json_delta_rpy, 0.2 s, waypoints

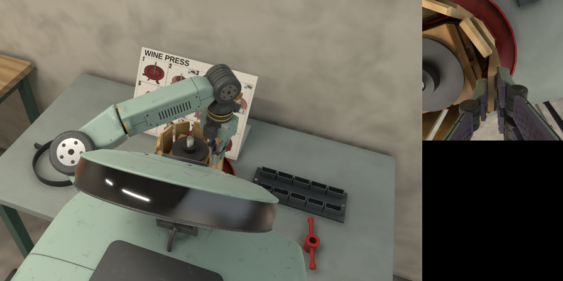R 590 64 245, 0 0 -100, -31 -95 0, 8. Base. Camera -132 -113 1068, 67 18 -72, 32 -95 6

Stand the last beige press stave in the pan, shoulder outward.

{"arm": {"position": {"x": 0.1, "y": 0.0, "z": -15.2}, "rotation": {"roll": -0.1, "pitch": 0.0, "yaw": 0.0}, "grip": 0.00}, "base": {"forward": -0.2, "left": 0.0, "turn_left": 0.0}}
